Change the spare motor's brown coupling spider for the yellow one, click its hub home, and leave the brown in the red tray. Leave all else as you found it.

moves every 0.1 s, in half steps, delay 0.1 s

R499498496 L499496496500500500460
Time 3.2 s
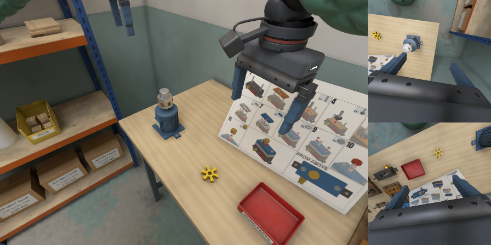C543 R534558316500600500448500585110e586519202 L451540396500600500447500585110e332529395

L503502495500500500460
L509512489500500500460
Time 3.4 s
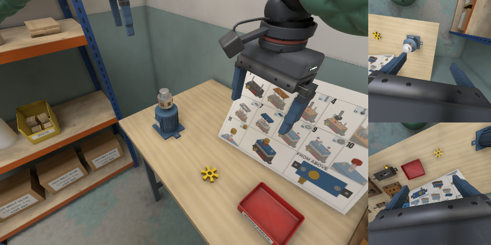C543 R534558316500600500448500585110e586519202 L451541396500600500447500585100e333529395

L523530481500500500460
L539550472500500500478
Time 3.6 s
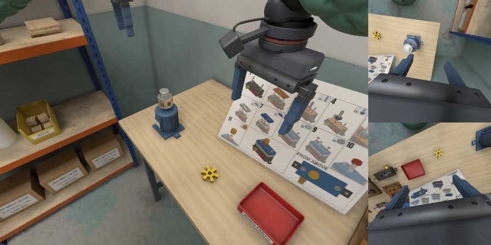C543 R534558316500600500448500585110e586519202 L453544394500600500447500585060e333528396

R500496497 L550566466
L556576461
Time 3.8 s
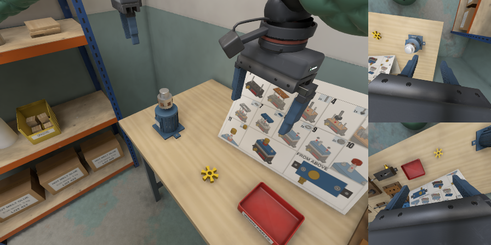C543 R534558316500600500448500585110e586519202 L459552391499600500447500585056e336524396

L559580458
L559578458
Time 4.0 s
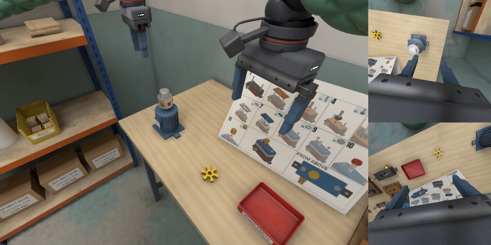C543 R534558316500600500448500585110e586519202 L464559388499600500447500585056e338522397

L556574461
L551570462
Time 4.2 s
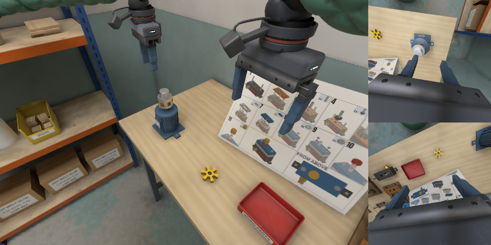C543 R534558316500600500448500585110e586519202 L472570383499600500447500585056e347516399

L539552472
L527534480e542494512
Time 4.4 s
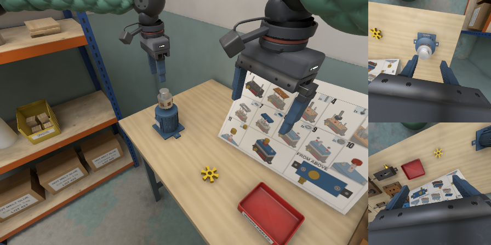C543 R534558316500600500447500585110e586519202 L476576380499600500447500585056e352513400

L512516487e526508509
L502504493e515506506
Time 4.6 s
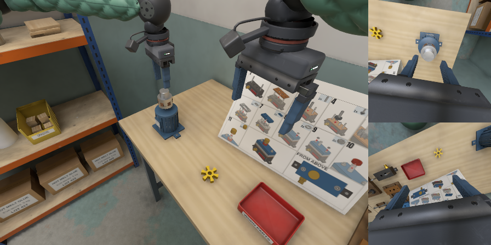C543 R534558316500600500447500585110e586519202 L478578379499600500447500585056e354514401

hold
hold
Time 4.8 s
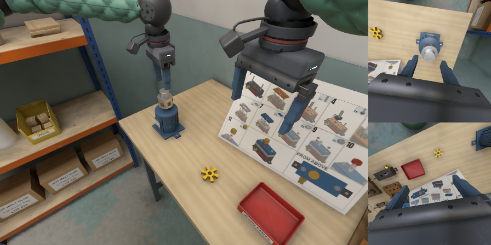C543 R533558316500600500447500585110e586519202 L478579379500600500447500585056e354515401

hold
hold
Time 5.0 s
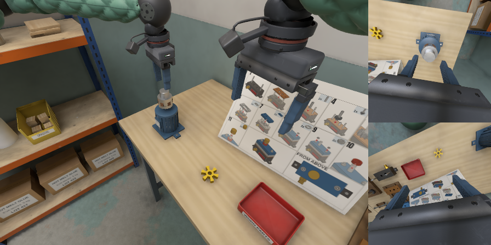C543 R534558316500600500447500585110e586519202 L478579379500600500447500585056e354515401

L500496497
L499494496
hold
